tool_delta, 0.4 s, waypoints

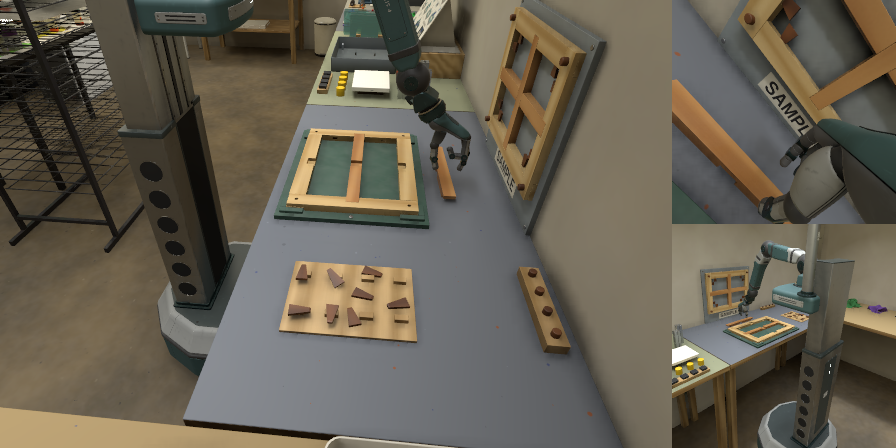R 289 512 902, -1 99 -15, 100 0 -7, 28, tips 15 17 125, 15 77 125, 6 43 74. Base. Camera 1366, 1 62 79, 100 -1 0

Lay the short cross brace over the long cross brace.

R505499536500500500499t500500500i500500500m500500499 B500500500
